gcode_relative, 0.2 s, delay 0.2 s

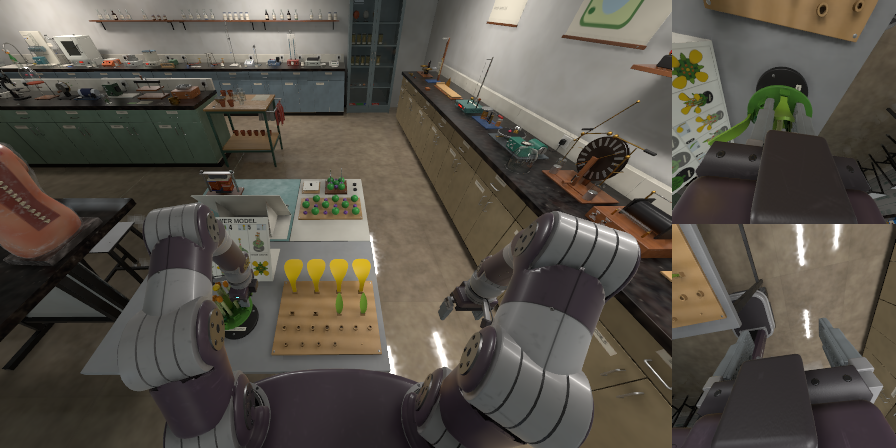R 315 -375 229, 0 0 -100, 0 -100 0, 94. L 400 310 164, 1 13 -99, -100 0 -1, 29. Base. Camera 24 -1 900, 71 0 -70, 0 -100 0

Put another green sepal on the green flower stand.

T2 G91 G1 X0.2 Y-0.1 Z-4.0 A0.0 B0.0 C0.0 S0.4
